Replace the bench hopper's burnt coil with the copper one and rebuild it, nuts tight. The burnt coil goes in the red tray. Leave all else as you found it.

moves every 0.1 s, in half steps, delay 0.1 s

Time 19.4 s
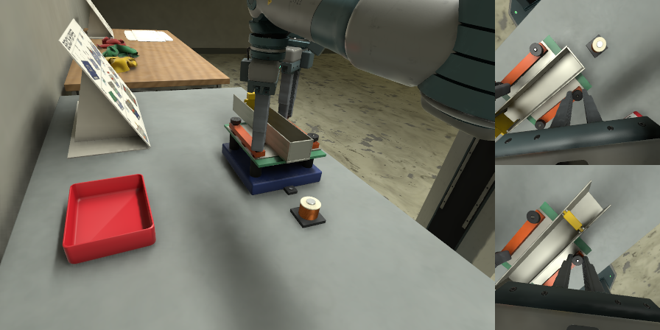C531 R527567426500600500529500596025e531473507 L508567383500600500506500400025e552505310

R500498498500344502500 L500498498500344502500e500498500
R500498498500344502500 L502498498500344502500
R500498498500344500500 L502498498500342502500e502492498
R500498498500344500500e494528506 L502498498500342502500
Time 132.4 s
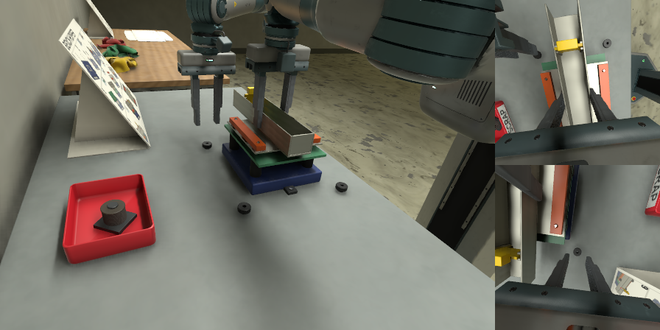C531 R477574425500600500408500460041e523498496 L516566408500600500592500539056e545502328

L504508500
L502506500
L502506500
L502502500
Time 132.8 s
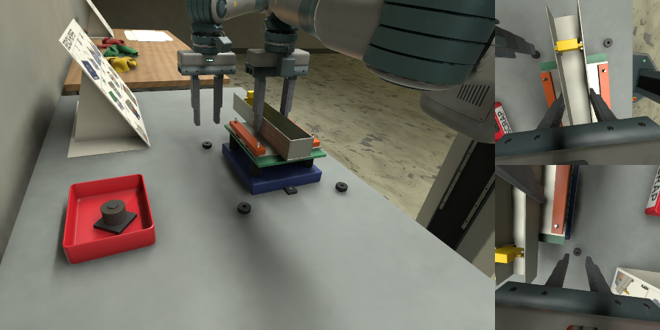C531 R477574425500600500408500460041e523498496 L516568408500600500592500539056e545503328

hold
hold
L504494498
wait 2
L502500498500500500520
hold
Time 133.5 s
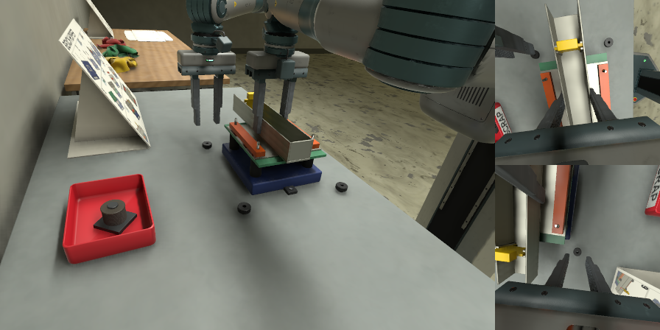C531 R477574425500600500408500460041e523498496 L516569408500600500592500539059e545504328

hold
hold
L502490500
L504462500
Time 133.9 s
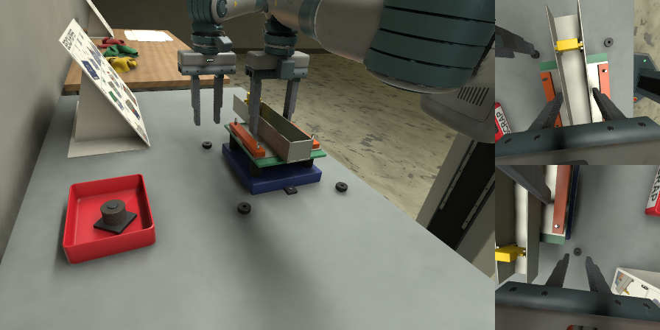C531 R477574425500600500408500460041e523498496 L516569408500600500592500539076e545504328

L504432500
L504408500
L504398500e504438510
L502392500
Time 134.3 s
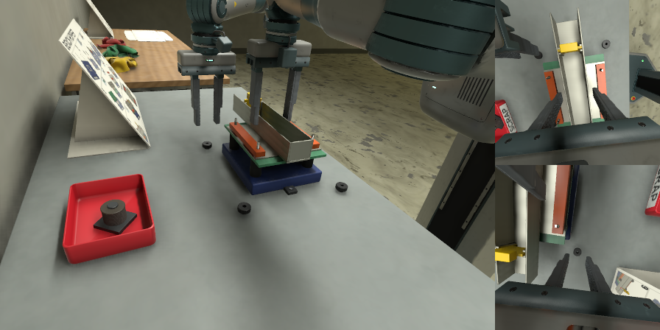C531 R477574425500600500408500460041e523498496 L516559408500600500592500539076e546497329

L508400496500492500497
L525424487500470500500
L547456472500442500493e521448469
L570490457500412500500e536430444
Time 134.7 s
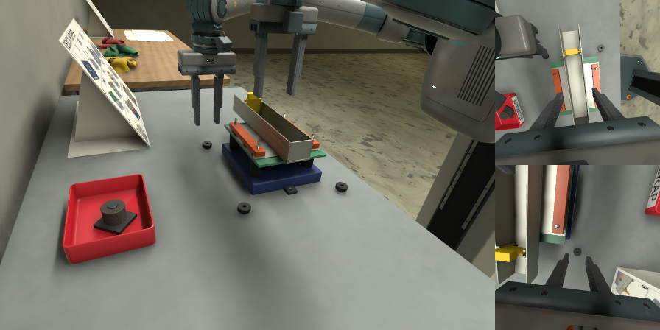C531 R477574425500600500408500460041e523498496 L518545407500600500588500547066e548488327

L590514446500390500492e545430428
L601530441500376500500e549436426
L605540439502370498500e547456428
L605548439502368498493e547456434
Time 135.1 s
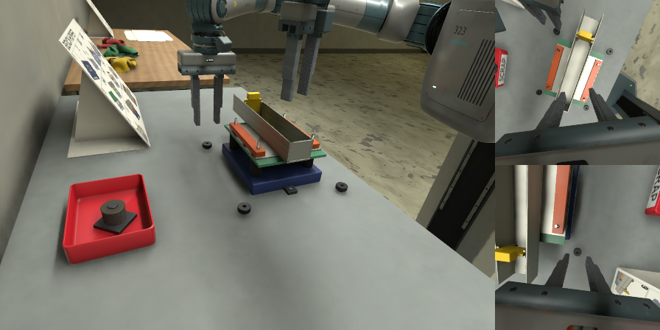C531 R477574425500600500408500460041e523498496 L531547399499600500548501588058e555477317

L603552439502366498500e545464438
L601554441502366498493e544464446
L600558443502368498500e540470456
L594562446502372498500e534480460
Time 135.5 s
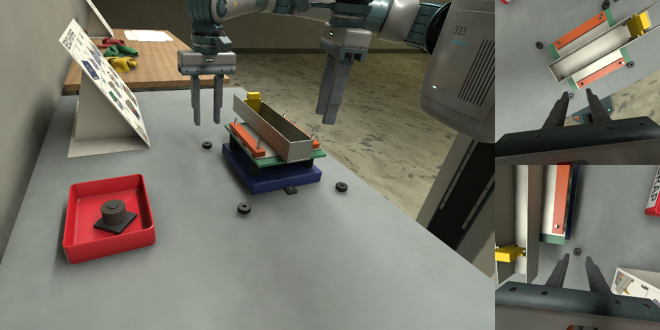C531 R477574425500600500408500460041e523498496 L547555390499600500478500598044e562470308

L574568459502394498500e519500471
L549570472502424498500
L527574487500458498500
L514578495500480498500
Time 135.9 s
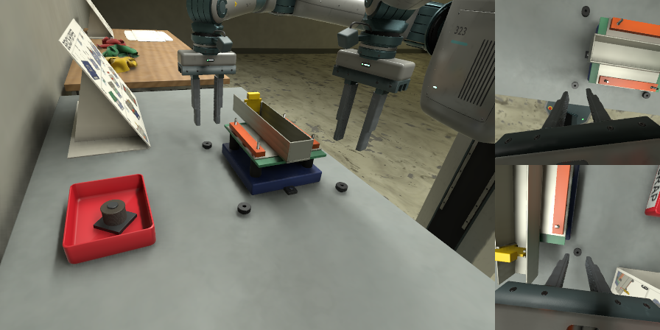C531 R477573425500600500408500460041e523498496 L557566384499600500430499571044e564471304

L506578500
L504576500
L502556500
hold
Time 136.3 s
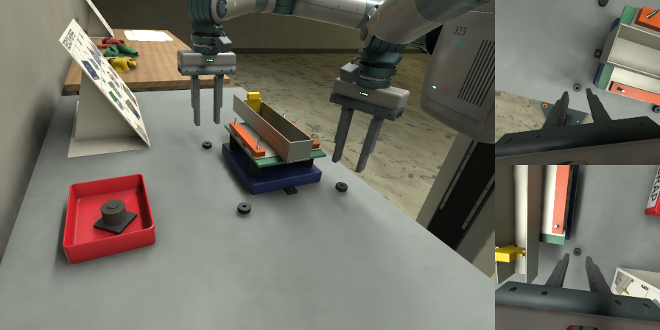C531 R477574425500600500408500460041e523498496 L558578383500600500426500567044e560479305

hold
hold
hold
hold
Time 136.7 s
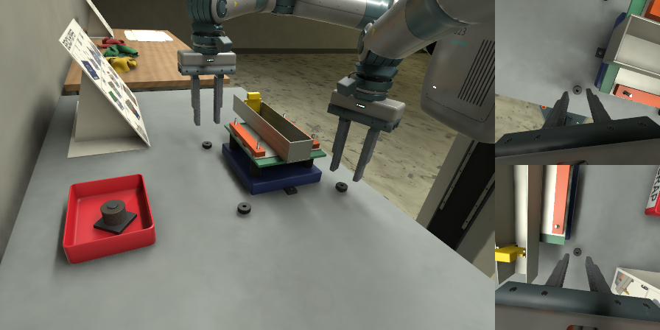C531 R477574425500600500408500460041e523498496 L558581383500600500426500567044e560481305

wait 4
R502522500 L502520500
R502546500 L502540500
R504570500 L502556500e484538505
R502578500 L502556500
R504572500 L502540500
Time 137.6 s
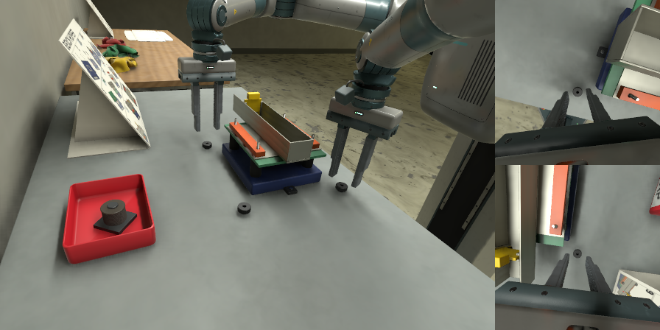C531 R477581425500600500408500460041e522503496 L558587383500600500426500567044e558485306

R502562500
R502542502 L502508500
hold
hold
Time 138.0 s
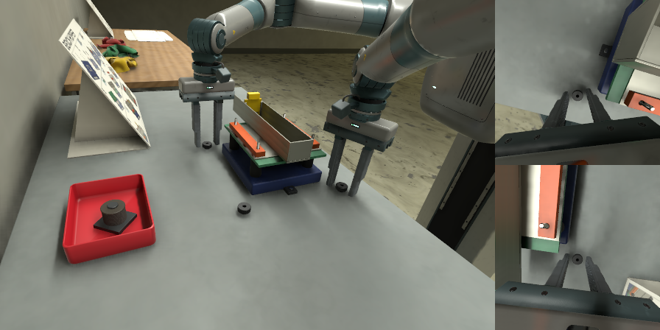C531 R477590425500600500408500460041e522507495 L558591383500600500426500567044e557487307

hold
hold
hold
R502498500500500500473 L502498500500500500470
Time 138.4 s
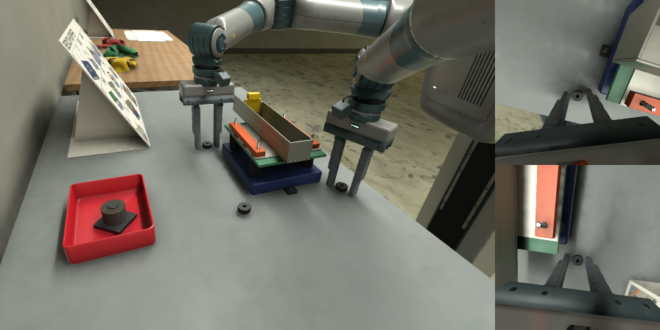C531 R477591425500600500408500460041e522507495 L558591383500600500426500567044e557488307

hold
hold
hold
hold
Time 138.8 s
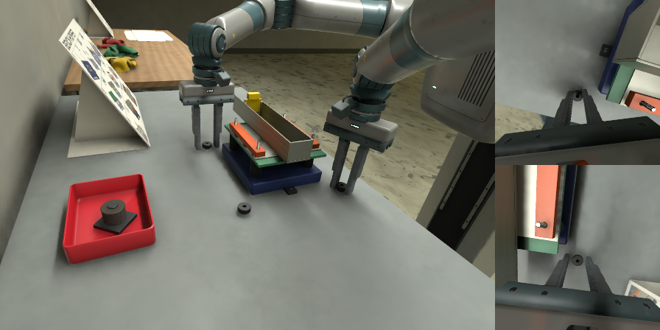C531 R477591425500600500408500460038e522508495 L558591383500600500426500567024e557487307

hold
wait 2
R502484500 L502484500
R502460500 L502458500
R506436498500480500500 L500434502500498500500
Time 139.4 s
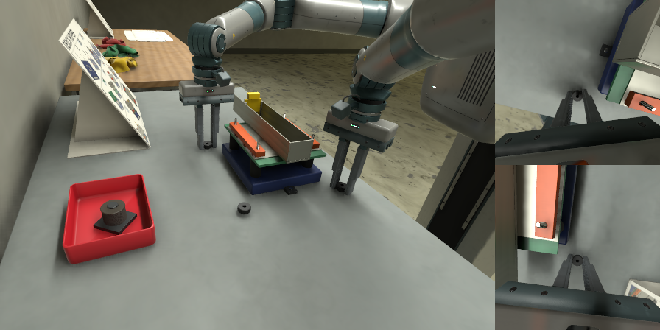C531 R477590425500600500408500460024e522507495 L558590383500600500426500567024e557486306

R512422493500446500500 L500420502500496500500
R521418487500408500500e502456494 L488408511500486500500
R531420483500380500500 L469396523500470500500
R537422478500366500500 L448382538500452500500e513422531
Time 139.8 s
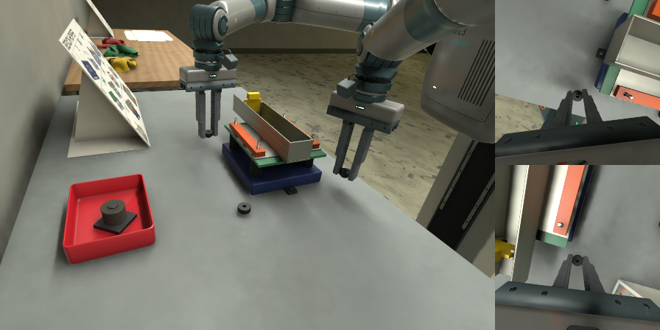C531 R478579423500600500424500435024e523500496 L557578384500600500424500564024e561477306

R543426476502360500500 L428370553500438500500e510416548
R545428474500358500500 L423372560500434500500
R547430472502356500500 L424388557500440500500
R549432472500356500500 L442430545500454500500
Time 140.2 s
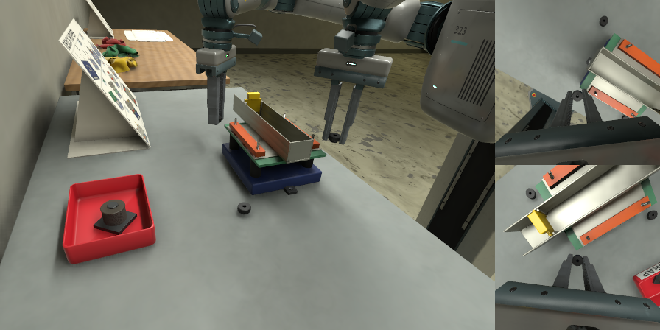C531 R485568420500600500490500400024e523495496 L546559392500600500407500537024e562464314

R551436470502356500500 L463486528500472502500
R551446470500366500500 L483532513
R547462472500382500500 L494558504
R537490478500412498500 L500554502
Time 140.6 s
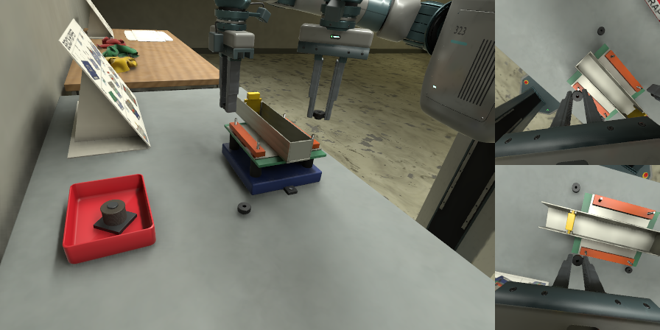C531 R492558415500600500562500421024e523492494 L540556396500600500402500522024e560464318

R523522487500446500500e496516490 L502536500
R512534493e496518492
R506528498
R504512500500498500500
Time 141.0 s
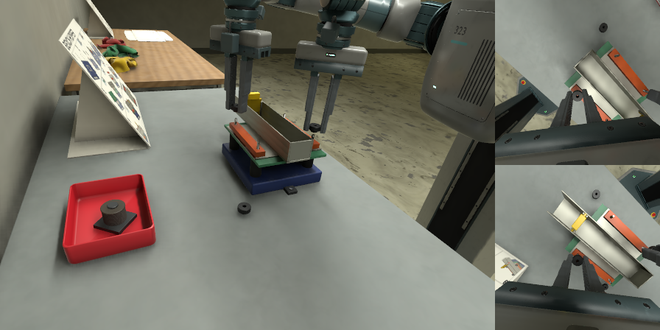C531 R496561413500600500583500444024e523494494 L540562396500600500402500521024e558467318

R502504500
hold
hold
hold
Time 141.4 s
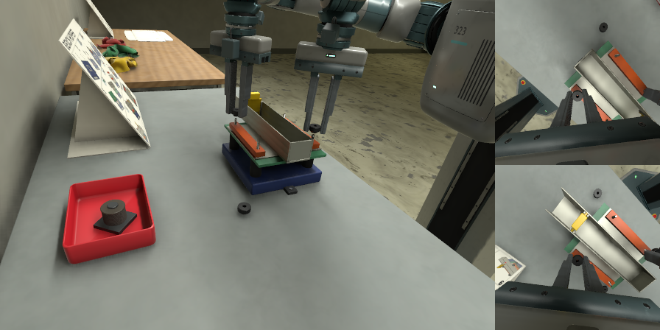C531 R496562413500600500583500444024e523494493 L540562396500600500402500522024e558467318

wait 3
R502500500
hold
hold
R502500500 L502502500
R502504502 L502506500
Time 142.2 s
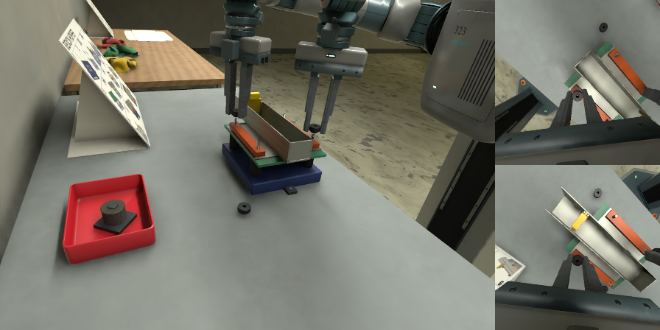C531 R496562413500600500583500444024e523494493 L540562396500600500402500522024e558467318

R502510502 L502512500
R502512502 L502514500
R502512500 L502514500
R502512500 L502512500500498500500
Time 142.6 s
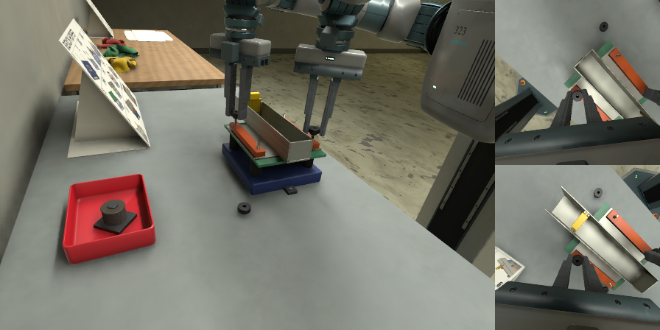C531 R495564413500600500583500444024e523496494 L540564396500600500402500522024e558468319

R502512498 L502512500
R504512500 L502512500
R504510500 L502510500
hold
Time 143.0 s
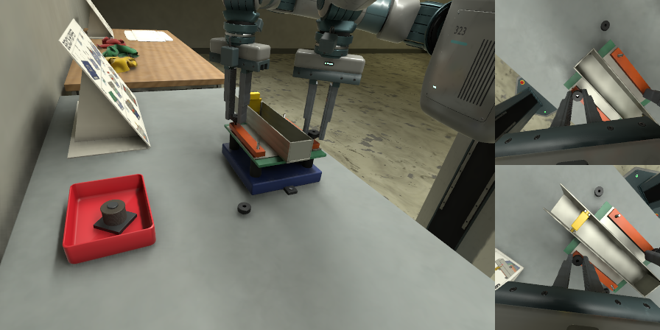C531 R496566413500600500583500444024e523497494 L540566396500600500402500521024e557469319

R502502500
L502500500
hold
hold
R502500500500546500500 L502500500500548500500e496512496
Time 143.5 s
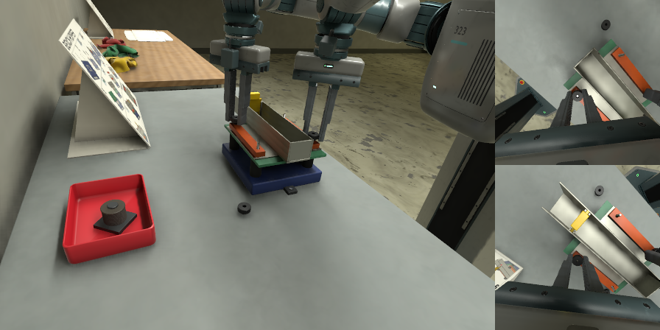C531 R495566413500600500583500444024e523497494 L540567396500600500402500521024e557470319

R502500500500592500500 L502500500500594500500
R502502500500630500500 L502500500500632500500
R502502500500644500500 L502500500500646500500e491538488
R502502500500652500500e502488498 L502500500500654500500
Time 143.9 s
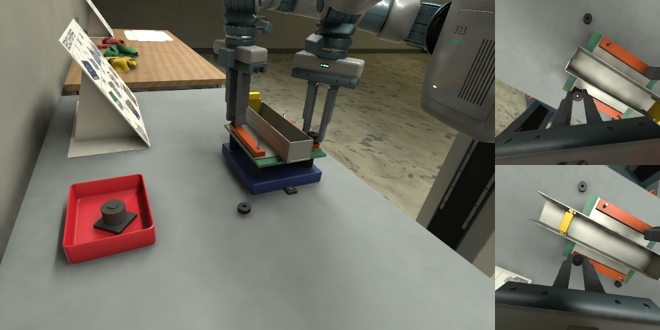C531 R495566413500600500550500413024e523496493 L540567396500600500423500563024e556473317

R504502500500656500500 L502500500500656500500
R504502500500658500500 L502500500500658500500
R504502500500656500500 L502500500500656500500
R504502500500654500500 L502500500500656500500e492536494
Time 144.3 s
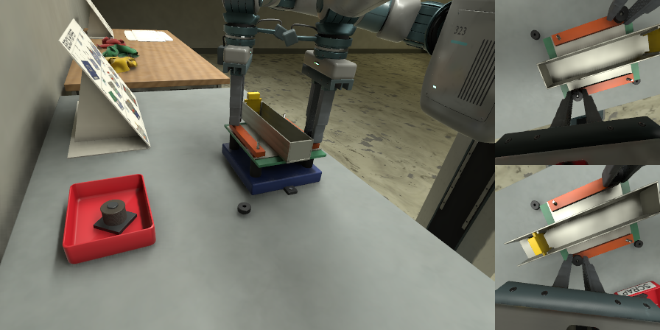C531 R495567413500600500469500405024e523494493 L540567396500600500496500600024e555479315

R504502500500654500500e502486496 L502500500500654500500
R504502500500652500500 L502500500500654500500
R504502500500652500500 L502500500500654500500
R504502500500652500500 L502500500500654500500e494528496
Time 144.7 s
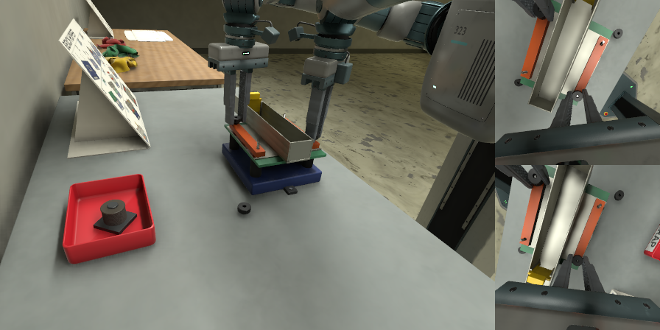C531 R495567413500600500409500459024e523491493 L540567397500600500572500569024e554484314

R504502500500654500500 L502500500500654500500
R504502498500654500500e502484490 L502500500500654502500
R502502498500654500500 L502500500500654502500
R502502498500652500500 L502500500500654500500
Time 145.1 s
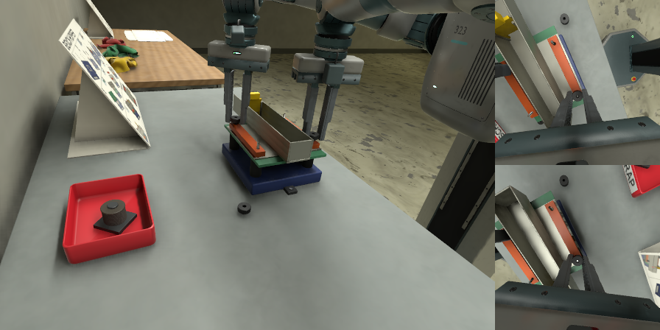C531 R496567413500600500408500539024e524488492 L540567397500600500600500493024e553488314

R502502498500652500500e504480492 L502500500500652500500e496524496
R502502498500654500500 L502500500500652500500
R502502500500654500500 L502500500500654500500
R502502500500654500500 L502500500500654500500e498522494
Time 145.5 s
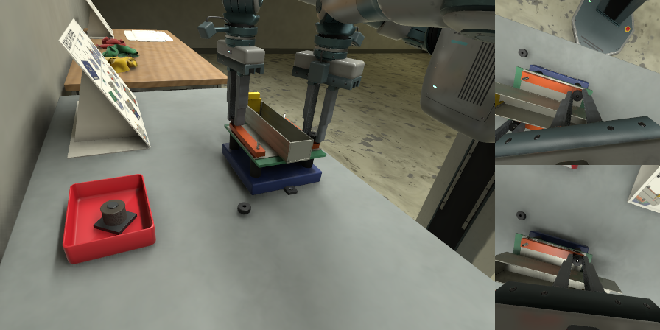C531 R496567413500600500467500594024e525484492 L540567397500600500562500421024e552491313

R502502500500652500500 L502500500500654500500
R502502500500652500500e505476488 L502500500500654500500
R502502500500652500500 L502500500500654500500
R502502500500654500500 L502500500500654500500e498520496
